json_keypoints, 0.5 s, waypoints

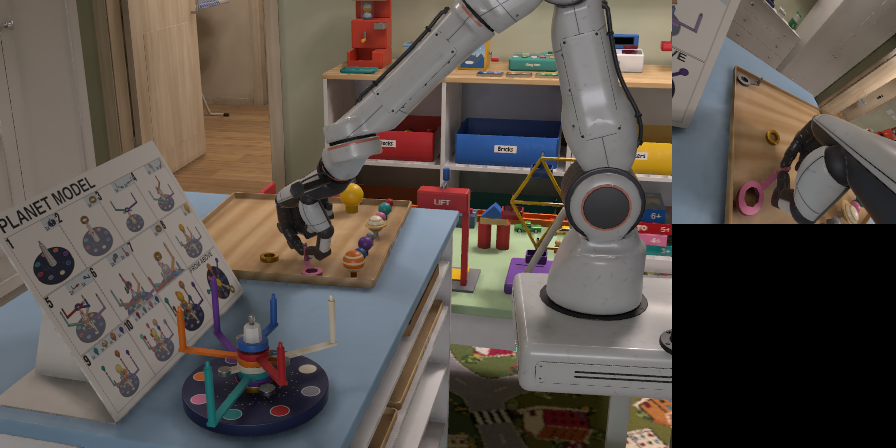R 562 -114 17, -4 -14 -99, 76 -65 6, 0, tips 24 52 154, 26 78 156, 9 62 102, -14 57 91, -30 57 81. Base. Camera 268 1311 590, 16 -93 -33, -99 -16 -2
{"arm": {"points": [567.0, -97.5, 136.1, 554.1, -107.5, 16.8, 569.2, -120.4, 17.9], "thumb": [24.5, 52.3, 154.0], "index": [26.5, 77.7, 156.2], "middle": [9.4, 61.7, 101.7], "ring": [-13.8, 57.2, 90.7], "little": [-30.1, 56.5, 81.5]}, "base": [0.0, 0.0, 0.000]}

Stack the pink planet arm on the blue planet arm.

{"arm": {"points": [567.5, -83.8, 171.5, 555.1, -94.4, 52.2, 570.9, -106.8, 53.4], "thumb": [25.9, 62.3, 149.6], "index": [28.1, 68.5, 151.3], "middle": [9.4, 61.8, 93.2], "ring": [-13.7, 58.2, 83.0], "little": [-29.8, 58.0, 75.3]}}
